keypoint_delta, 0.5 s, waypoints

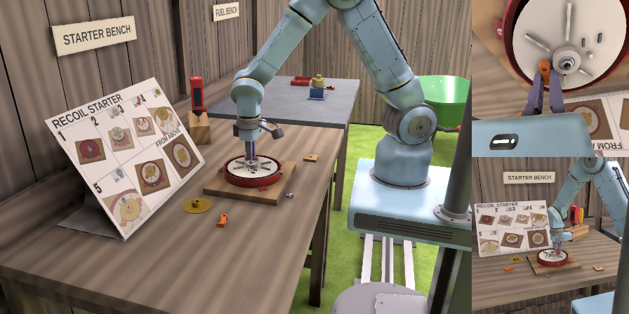R 27 437 991, 1 100 1, -43 1 -90, 10. Base. Camera 1351, -1 41 91, 100 3 0

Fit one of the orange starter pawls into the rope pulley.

R500503500504500509496500491 B500500500
